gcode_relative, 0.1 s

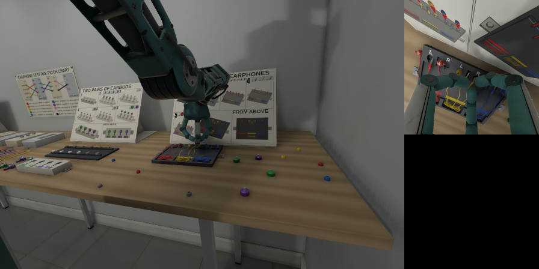R 307 453 31, -10 6 -99, 78 -62 -12, 13, tips 0 -14 136, 14 8 138, -12 7 137. Base. Camera 195 -172 255, 20 93 -30, 97 -24 -10

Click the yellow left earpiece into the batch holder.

G91 G1 X3.0 Y-6.2 Z1.2 A-1.4 B-2.4 C0.0 S13.6
M100 (index) -1.2 -1.4 -0.9
